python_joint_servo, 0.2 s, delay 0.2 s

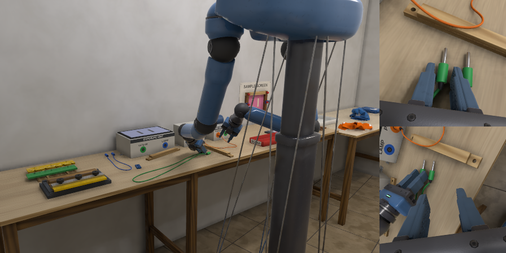R joints -37 -21 129 -29 -80 -87, 393 -115 936, 62 -13 -77, -69 -55 -46, 42. L joints -19 21 56 46 -58 105, 563 -95 819, 18 -70 -69, -97 -25 0, 26. Torso joints 737. Base. Camera -764 1011 1371, 77 -59 -23, -60 -80 1
right.servo_j([-0.641, -0.371, 2.244, -0.505, -1.401, -1.511])
right.gripper.move(0.042)
left.servo_j([-0.334, 0.373, 0.984, 0.799, -1.006, 1.834])
left.gripper.move(0.026)
torso.move(0.737)
base.move(0.000, 0.000, 0.000)

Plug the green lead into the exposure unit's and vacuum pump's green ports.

right.servo_j([-0.639, -0.370, 2.243, -0.504, -1.400, -1.512])
left.servo_j([-0.334, 0.376, 0.973, 0.802, -0.998, 1.827])
left.gripper.move(0.000)
